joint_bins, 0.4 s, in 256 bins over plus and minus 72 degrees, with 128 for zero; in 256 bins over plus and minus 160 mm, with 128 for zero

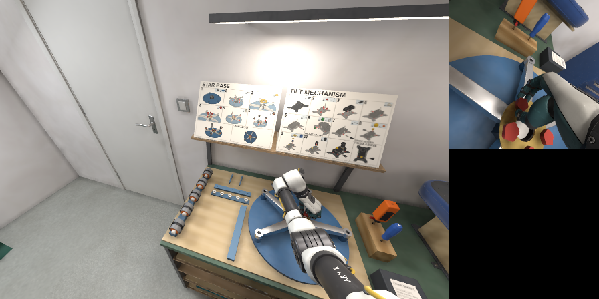R joints 35 20 45 -16 -100 119, 430 -515 113, 0 0 -100, -69 -72 0, 20, tips 15 30 124, 24 64 125, 6 66 125, -10 42 56, -22 42 51. Torso joints 437. Base. Head -13 35. Camera 80 -24 816, 79 -18 -58, -22 -98 0

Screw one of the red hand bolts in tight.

131 128 123 128 128 131 70 127 119 130 129 134 129 128 132 129 128 128 128 128 128 128 128 128 128 128 128 128
